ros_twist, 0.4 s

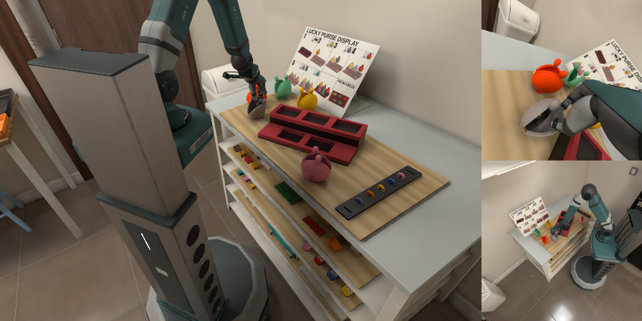R 521 -74 894, -3 -8 -100, 100 -7 -2, 4, tips 15 32 124, 16 61 125, 7 42 72. Base. Camera -429 -508 1440, 67 39 -63, 44 -89 -9

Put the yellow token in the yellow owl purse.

twist: {linear: {x: 0.000, y: 0.000, z: 0.057}, angular: {x: 0.00, y: 0.00, z: 0.00}}
gripper: {position: 0.004}
thumb: {thumb_x: 0.000, thumb_y: 0.000, thumb_z: 0.000}
index: {index_x: 0.000, index_y: 0.000, index_z: 0.000}
middle: {middle_x: 0.000, middle_y: 0.002, middle_z: 0.003}
cmd_vel: {linear: {x: 0.000, y: 0.000}, angular: {z: 0.000}}
